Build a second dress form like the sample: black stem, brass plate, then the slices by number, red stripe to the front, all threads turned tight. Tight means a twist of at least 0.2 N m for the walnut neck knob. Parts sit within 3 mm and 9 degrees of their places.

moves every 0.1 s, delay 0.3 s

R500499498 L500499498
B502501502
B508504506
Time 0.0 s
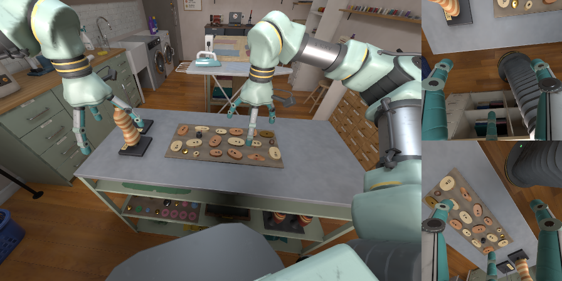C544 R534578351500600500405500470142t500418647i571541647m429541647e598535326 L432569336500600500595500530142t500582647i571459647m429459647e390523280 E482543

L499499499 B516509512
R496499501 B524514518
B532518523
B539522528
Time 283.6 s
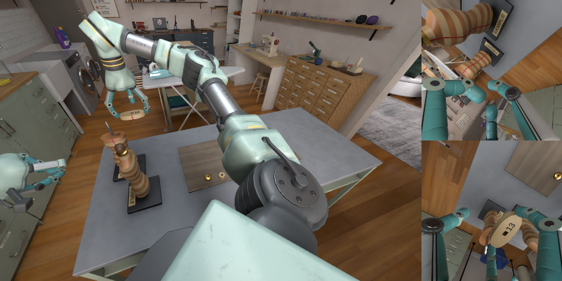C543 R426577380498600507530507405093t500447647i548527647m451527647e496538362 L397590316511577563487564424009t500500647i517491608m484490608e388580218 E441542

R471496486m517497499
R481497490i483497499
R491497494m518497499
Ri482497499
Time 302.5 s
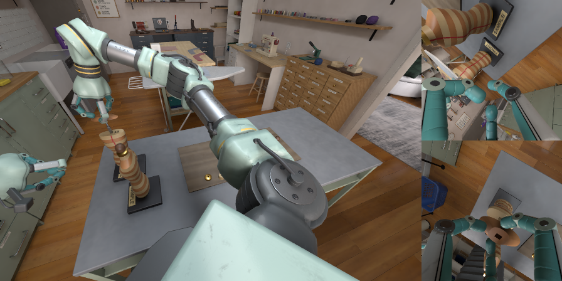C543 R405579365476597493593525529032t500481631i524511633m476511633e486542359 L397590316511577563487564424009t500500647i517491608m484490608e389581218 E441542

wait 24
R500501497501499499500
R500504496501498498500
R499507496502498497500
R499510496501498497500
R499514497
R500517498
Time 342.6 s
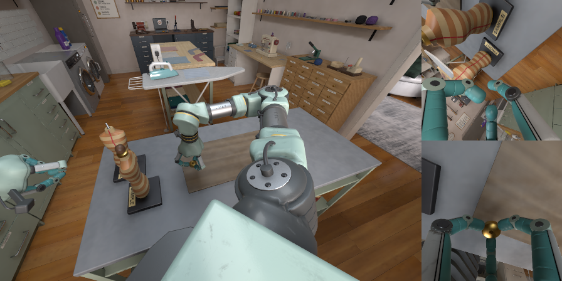C543 R482626354500600500597500522027t500478632i518510632m481510632e551564366 L397591316511577563487564424009t500500647i517491608m484490608e388582218 E441542

R452454506
R452453506
R452454506
R452454506
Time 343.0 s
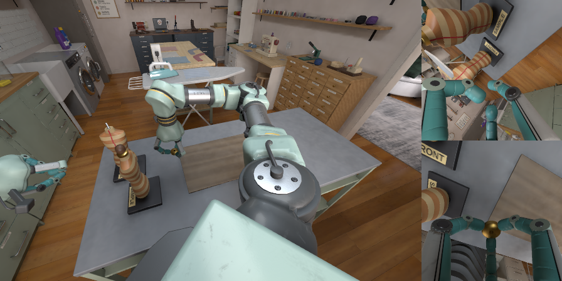C543 R465611356500600500597500522027t500478632i518510632m481510632e534562369 L397591316511577563487564424009t500500647i517491608m484490608e388582218 E441542

R452456506
R451459506
R450466506
R449474506
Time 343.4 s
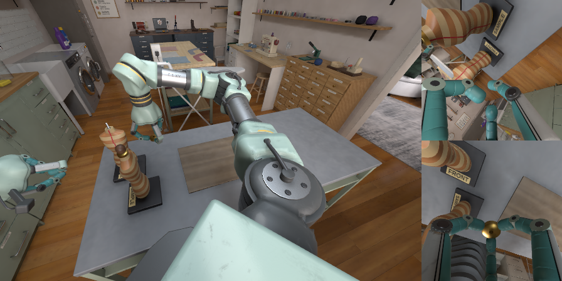C543 R448595359500600500597500523027t500478632i518510632m481510632e516553369 L397591316511577563487564424009t500500647i517491608m484490608e389582218 E441542

R449483507
R449489507
R453494506
R458496505
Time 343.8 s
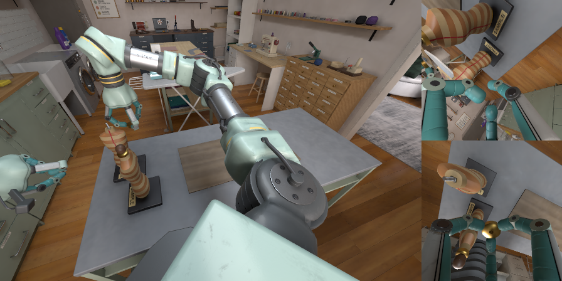C543 R431583362501600500597499522027t500478632i518510632m481510632e498543364 L397591316511577563487564424009t500500647i517491608m484490608e389582218 E441542

R469497503
R480497502m504498498
R491497500
R497498499
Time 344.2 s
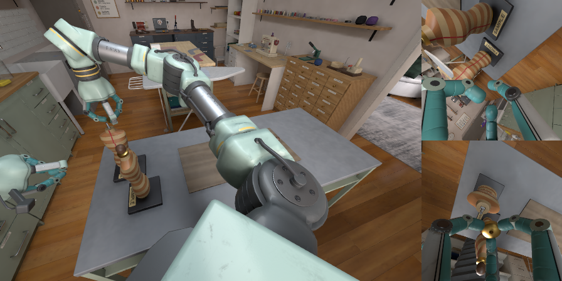C543 R412580365501600500597499522027t500478632i518510632m481510632e479538354 L397591316511577563487564424009t500500647i517491608m484490608e389582218 E441542

hold
hold
Ri497498499
hold
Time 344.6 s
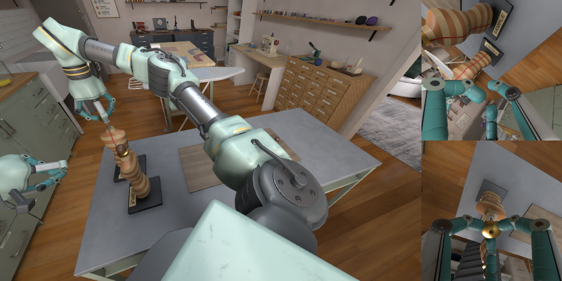C543 R408580366500600501597499523027t500478632i518510632m481510632e476537352 L397591316511577563487564424009t500500647i517491608m484490608e389582218 E441542

hold
Ri497499498
hold
hold
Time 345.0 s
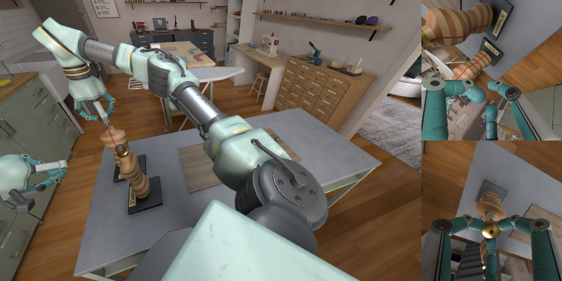C543 R408580366500600501597500523027t500478632i518509633m481510632e476537352 L397591316511577563487564424009t500500647i517491608m484490608e389582218 E441542

hold
hold
Rm503497498
hold
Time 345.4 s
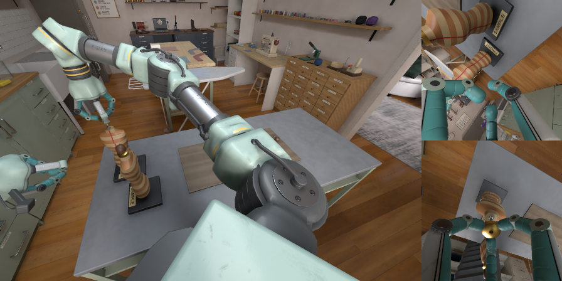C543 R408580366500600501597500523027t500478632i518509632m481510632e476537352 L397591316511577563487564424009t500500647i517491608m484490608e389582218 E441542

hold
R502500497m504498498
R502503497499501500500
R502507497
R501510498
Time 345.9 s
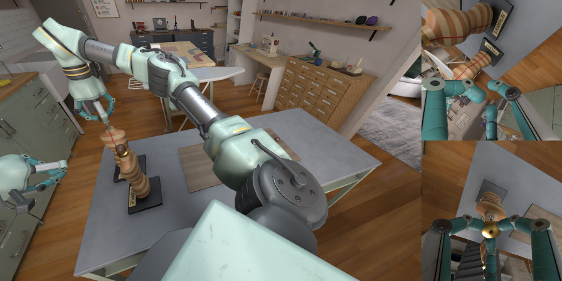C543 R408580366500600501597500523027t500478632i518509632m481509632e476537352 L397591316511577563487564424009t500500647i517491608m484490608e389582218 E441542

R501512498
R501513498
R501514498
R501514498
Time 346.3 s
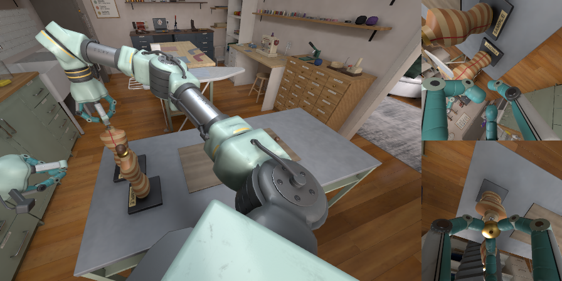C543 R408582366500600500598500522027t500478632i518509632m481509632e476539352 L397591316511577563487564424009t500500647i517491608m484490608e389582218 E441542

R501511498
R502507498
hold
hold
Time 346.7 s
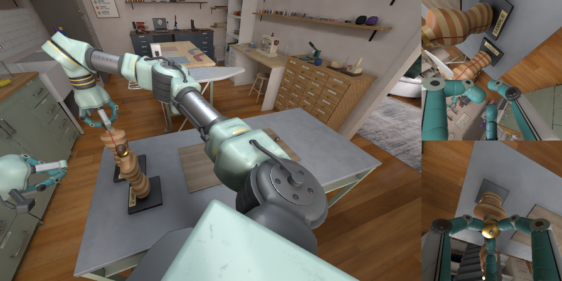C543 R408589366500600500598500522027t500478632i518509632m481509632e477543354 L397591316511577563487564424009t500500647i517491608m484490608e389582218 E441542

R501499498
hold
hold
Rt500500501i500500501m502499500
Rt500491507i511507511m490506510
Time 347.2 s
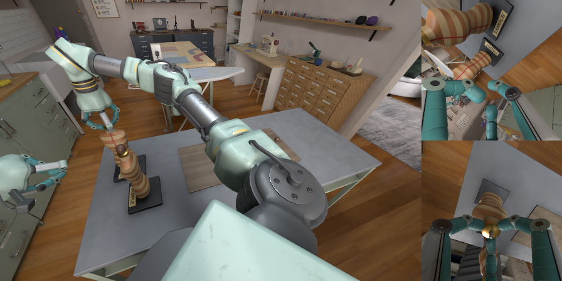C543 R408590366500600500598500522027t500478632i518509632m481509632e477544354 L397591316511577563487564424009t500500647i517491608m484490608e389582218 E441542

Rt500469516i531519517m470519517
Rt500448514i544527514m456527514
Rt500456507i541525504m459525504
Rt500474500m475515498
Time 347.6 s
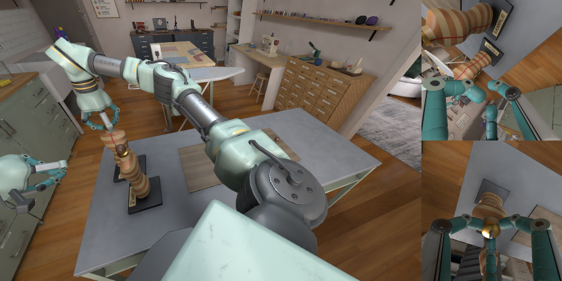C543 R408590366500600500598500522050t500467640i529516643m471515642e477544354 L397591316511577563487564424009t500500647i517491608m484490608e389582218 E441542

Rt500487498i512507497m488508497
hold
hold
hold
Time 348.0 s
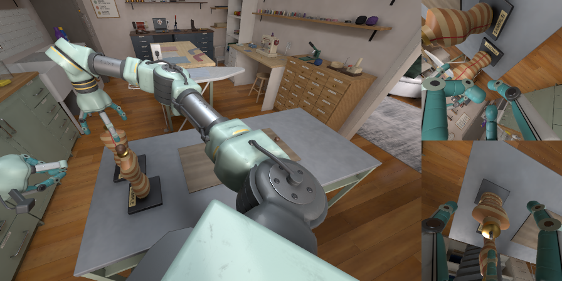C543 R408590366500600500598500522142t500422648i569540647m431539647e477544354 L397591316511577563487564424009t500500647i517491608m484490608e389582218 E441542

R501494498
R501489498
R502479498
R504472499
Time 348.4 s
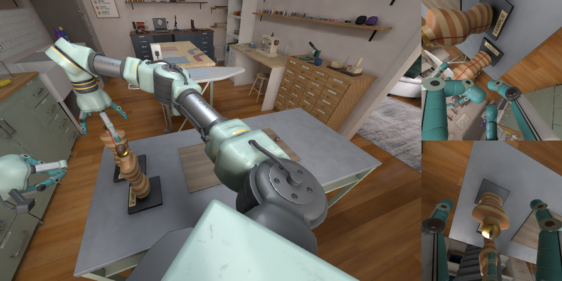C543 R408590366500600500598500522142t500418647i571541647m429541647e477544354 L397591316511577563487564424009t500500647i517491608m484490608e389582218 E441542

R511468501
R521470503t500504500i497498500m504498500
R537478507t500512500i490494500m510494500
R550485511i490494500m510494500
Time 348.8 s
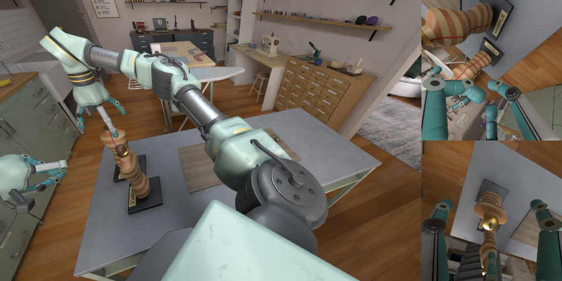C543 R409583366500600500598500522142t500418647i571541647m429541647e477540353 L397591316511577563487564424009t500500647i517491608m484490608e389582218 E441542

R560493514t500510500i491495500m509494500e552505526
R564496515t500507500i491495500m509494500
R566501515t500506500i491495500m510494500
R565504515t500505500i491495500m510495500
